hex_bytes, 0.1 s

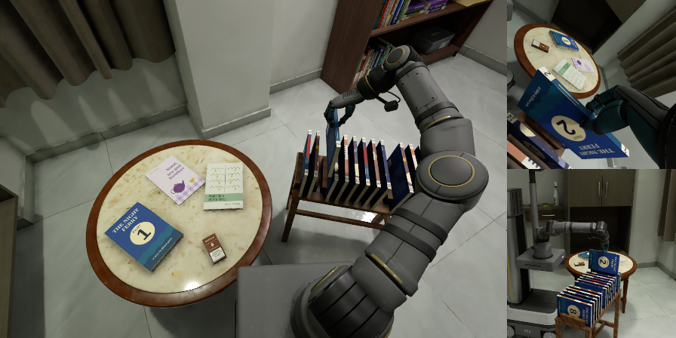R 245 492 538, 2 100 0, -98 2 18, 5, tips 13 31 105, 21 48 105, 7 49 105. Base. Camera 1234, 0 80 60, 100 0 0

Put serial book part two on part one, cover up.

7E489B7BA8907E87A1FFF800800800800800800800800800800800800
